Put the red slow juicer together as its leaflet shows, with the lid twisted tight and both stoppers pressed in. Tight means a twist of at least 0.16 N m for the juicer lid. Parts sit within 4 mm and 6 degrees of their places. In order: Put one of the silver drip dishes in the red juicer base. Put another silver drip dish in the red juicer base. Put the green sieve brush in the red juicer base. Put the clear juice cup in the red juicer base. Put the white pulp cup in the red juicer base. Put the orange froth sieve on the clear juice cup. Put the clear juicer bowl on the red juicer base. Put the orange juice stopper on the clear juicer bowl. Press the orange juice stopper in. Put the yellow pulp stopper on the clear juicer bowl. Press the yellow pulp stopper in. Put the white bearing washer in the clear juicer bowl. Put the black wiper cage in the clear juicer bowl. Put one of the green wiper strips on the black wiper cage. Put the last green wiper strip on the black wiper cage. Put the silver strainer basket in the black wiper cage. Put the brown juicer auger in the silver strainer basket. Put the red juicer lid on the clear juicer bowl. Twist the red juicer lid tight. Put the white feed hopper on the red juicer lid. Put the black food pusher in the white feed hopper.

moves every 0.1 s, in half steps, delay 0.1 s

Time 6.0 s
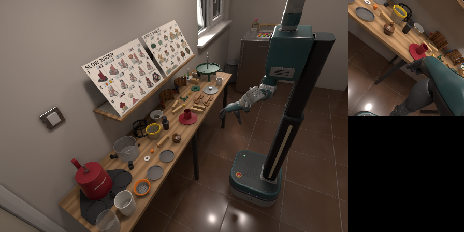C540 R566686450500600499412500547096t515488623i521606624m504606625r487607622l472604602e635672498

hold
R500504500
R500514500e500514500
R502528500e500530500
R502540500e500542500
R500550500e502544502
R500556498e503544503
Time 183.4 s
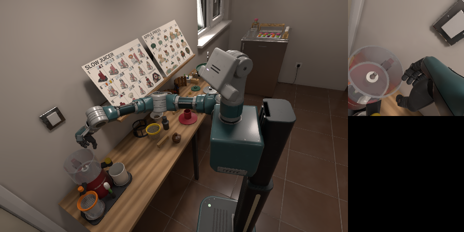C540 R383657397490599503404490527029t515523624i521567626m504566625r487567622l472568609e471637448

R580596557507496508500t500505499i500494499m500497500l500499500
R580598555507494508500t500503500i500499500m500499500r500499500
R577586570505490507500t500504500i500498500
R573570588501488506500t501508498i500497499m500498499
R564552607499484506500t500501500i500501500m500501500
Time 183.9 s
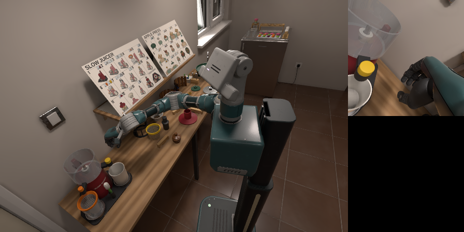C540 R402680414482598506404481521019t515529624i521562625m504563625r487565621l472567609e493651471

R557540613497482505500
R551532620497482505500e624484577
R551530622497482505500e624472567
R550526624498482508500e623466554
R550526624498482510500e616466540
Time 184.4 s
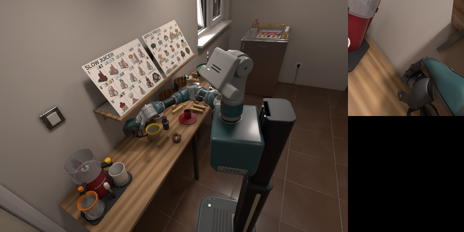C540 R416690444476597501403476506019t515530624i521564625m504564625r487565621l472567609e524648489

R548524623499482514500e608462530
R545524619499482514500e587456522
R536518596499484512500
R523512571500488508500
R517510553501490506500
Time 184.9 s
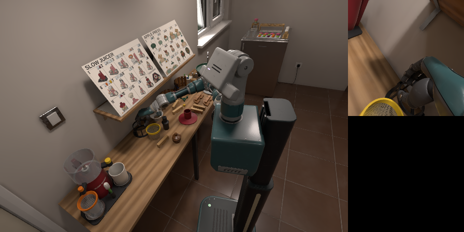C540 R426695473466594495406466492020t515530624i521564625m504564625r487565621l472567609e544639495

R515510553501490504500
R514516554502488498500
R509524549506484491500
R506530530507482485500
R502528511507486485500
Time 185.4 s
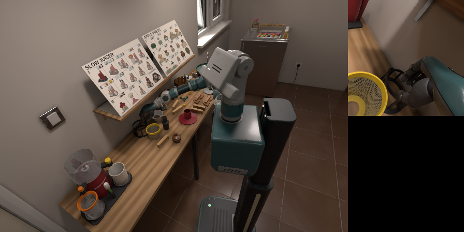C540 R429700487469595494407468481020t515530624i521564625m504564625r487565621l472567609e544639495

R500516500505492489500
R501506496
hold
R503498497
hold
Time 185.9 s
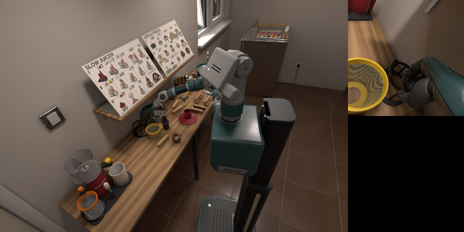C540 R429704488475597495406475476020t515530624i521564625m504564625r487565621l472567609e542640494

hold
R499498496
R499498494
hold
R501496496
hold
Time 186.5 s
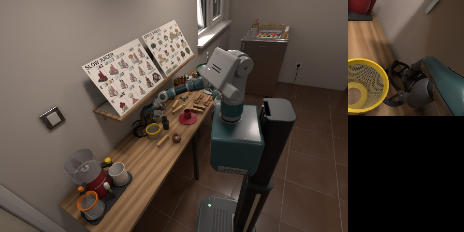C540 R429704488475597495406475476020t515530624i521564625m504564625r487565621l472567609e542640494

hold
R500512498
R498526498500498500500
R499530496
R499522496
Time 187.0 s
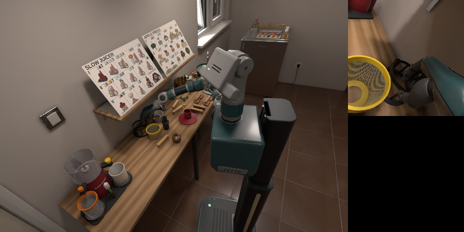C540 R428708488475597495407475475020t515530624i521564625m504564625r487565621l472567609e540642494

R501512496
hold
hold
Rt500502500i500497500m500497500r500498500l500497500
Rt500504500i500495500m500495500r500496500l500495500
Rt500504500i500495500m500495500r500496500l500495500
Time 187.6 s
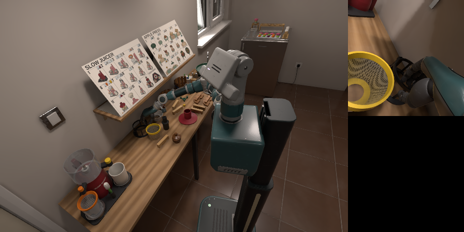C540 R428710488475597495407475475015t515531624i521561625m504562625r487563621l472564609e540642494

Rt500504500i500495500m500495500r500496500l500495500
Rt500504500i500495500m500495500r500496500l500495500
Ri500494500m500495500r500496500l500495500
Rt500504500i500494500m500495500r500495500l501495500
Rt500504500i500497500m500495500r500495500l501495500
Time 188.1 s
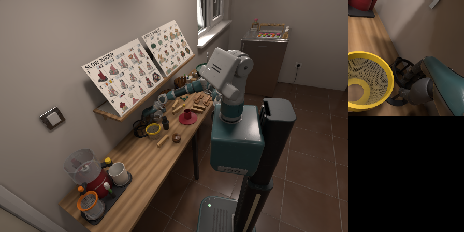C540 R428710488475597495407475475003t515536624i521555626m504554625r487556621l472556609e540642494

Rt500507498i500495498m500499499r500493500l500494500
R503498497t502521491i499487494m500496497r501497499
Rt504534482i498480490m501493495r501495498
Rt503531483r501495498
Rt503531484i498479490m501493496l500499500
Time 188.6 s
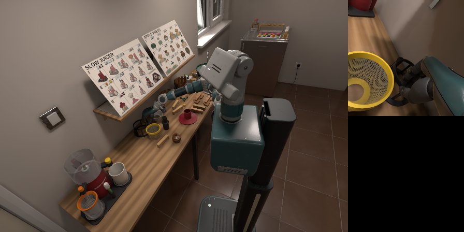C540 R429710488475597495407475475000t517540623i522554626m505551624r488553622l472550609e540642494

Rt502530485m500493497
Rr501494497
hold
hold
R503488497497500514500t501530485i499478490r500497499
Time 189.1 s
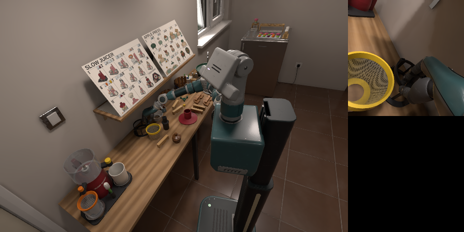C540 R429710488475597495407475475000t517540623i520554626m504550624r488551621l472549609e540642494

R505476497494500525500
R506466499493500529500
R503460495492500525500t501531483i498477488r501496498
R494456472492498519500
R484454445493498511500
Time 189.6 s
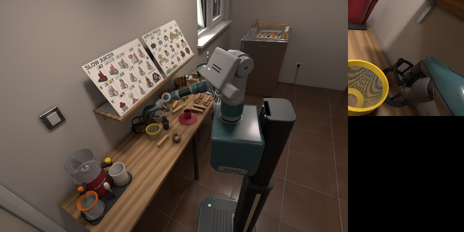C540 R428701486456589489414455477000t517540623i521554626m504550624r488552621l472549609e547645494

R476458423496498507500t502535481i498476488m501492496r501495498
R476464417499502506500
R483476431t501534481
R492480453i498475487
R498486465
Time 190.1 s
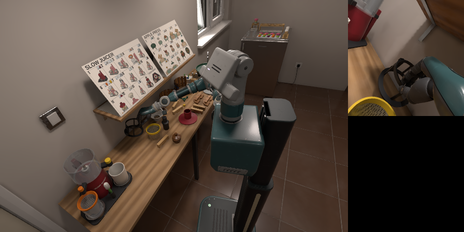C540 R423694470453587487416451478000t517540623i521554626m505551625r488552622l472549609e543638495

R500486465e496490501
R500484461e498500502
R500486461502502500500e500516498
R502476443502504500500
R507466424502504500500
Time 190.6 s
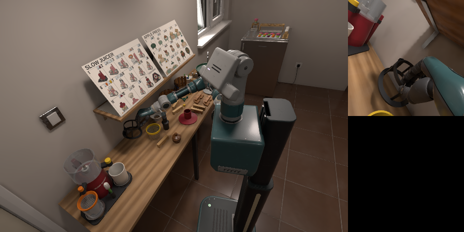C540 R423690461453587488415451478000t517540623i521554626m505551625r488552622l472549609e543640494

R512456410502504500500
R516454411504506501500
R516454411504506501500
R516454411502506500500
R514452411502504500500
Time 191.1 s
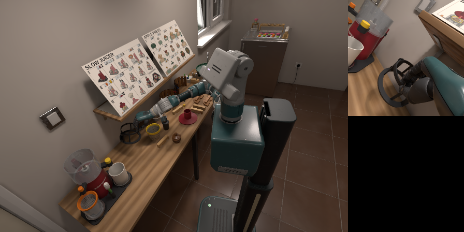C540 R427679439452588492414452481000t517540623i521554626m505551625r488552622l472549609e540647493

R512450410502504500500
R507446415t500533482m499492495r500494497
R500442418502502498500
R491436422
R484434425
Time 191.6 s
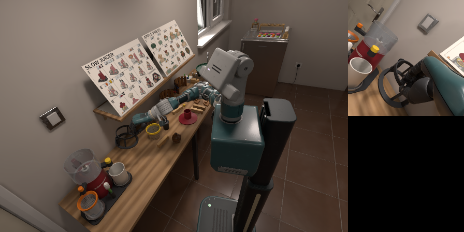C540 R427665419453588495414452483000t517540623i521554626m503550624r487551621l472549609e523653488

R474432431500500498500e407488467
R467432435500498498500
R458432441500496498500
R450434448500496498500
R443436452500496498500
